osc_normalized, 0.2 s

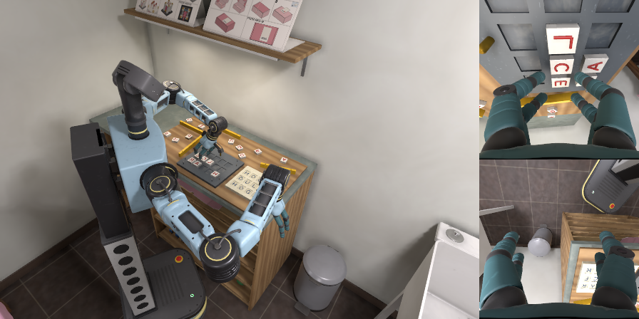R 392 -344 163, 0 0 -100, -50 86 0, 112, tips 19 -66 131, 19 66 131, -19 66 131, -19 -66 131. L 358 240 66, -25 35 -90, -89 -44 7, 41, tips 19 29 132, 19 -28 132, -19 -27 131, -19 27 131. Base. Camera -15 -844 967, 37 68 -64, 90 -44 5

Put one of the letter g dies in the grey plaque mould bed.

[0.000, 0.000, 0.000, 0.000, 0.000, 0.000, -1.00, 0.000, 0.000, 0.000, 0.000, 0.000, 0.000, 0.000, 0.000, 0.000, 0.000, 0.000, 0.000, 0.050, 0.205, 0.094, -0.025, -0.025, 0.073, 0.32, 0.000, -0.009, 0.000, 0.000, 0.000, 0.000, 0.000, 0.000, 0.000, 0.000, 0.000, 0.000, 0.000, 0.000, 0.000]
